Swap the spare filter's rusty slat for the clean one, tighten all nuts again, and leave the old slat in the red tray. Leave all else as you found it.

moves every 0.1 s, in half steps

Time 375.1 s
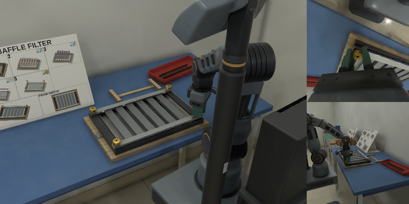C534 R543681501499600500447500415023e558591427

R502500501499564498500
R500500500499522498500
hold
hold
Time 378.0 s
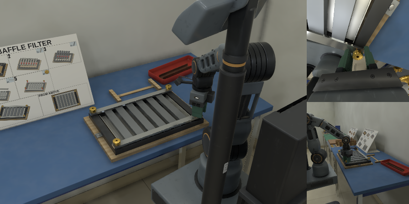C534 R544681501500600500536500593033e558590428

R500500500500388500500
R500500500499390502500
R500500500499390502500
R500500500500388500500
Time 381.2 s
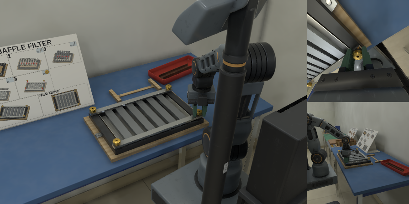C534 R544681501500600500600500498023e558590427

R499500502501612498500
R499500502501612498500
R501500502499612498500
R501500502499612498500
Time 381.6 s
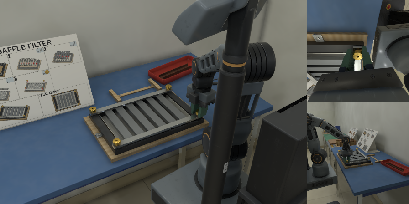C534 R543681501499600500556500417023e558590428

R501500502499612498500
R501500502501610498500
R502500501499610498500
R502500501499612498500
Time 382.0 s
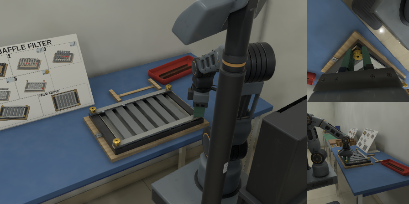C534 R543681501499600500476500403023e558590428

R502500501499612498500
R502500501499604498500
R500500500499566498500
hold
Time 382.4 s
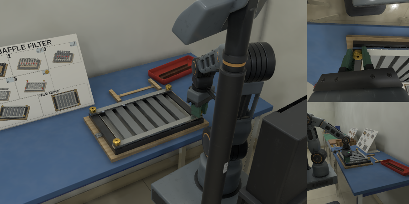C534 R543681501500600500426500433023e558590428

hold
R500500500500500500500
hold
R500500500500500500510
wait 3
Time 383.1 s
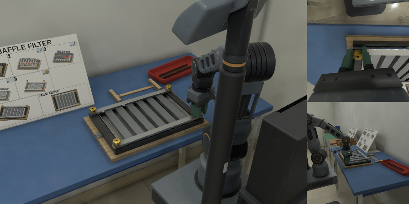C534 R543681501500600500425500434027e558590428

hold
hold
R500500500500492500500
R500500500500452500500
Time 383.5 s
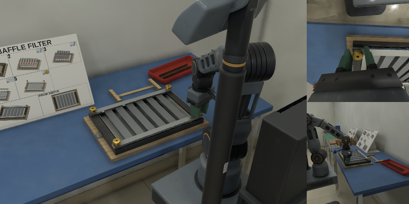C534 R543681501500600500430500429033e558590428

R500500500500412500500
R500500500500392500500
R500500500499388502500
R500500500499388502500
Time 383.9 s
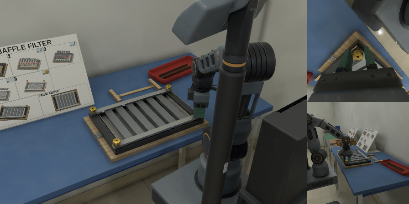C534 R543681501500600500492500400033e558590428

R502500501500390500500
R502500501500390500500
R500500500499388502500
R500500500499388502500
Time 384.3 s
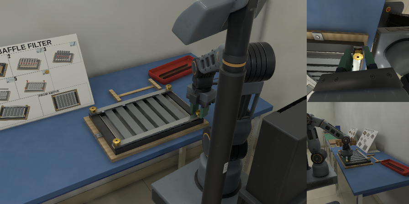C534 R544681501500600500569500428033e558590428

R500500500500388500500
R500500500500388500500
R500500500499388502500
R500500500499390502500
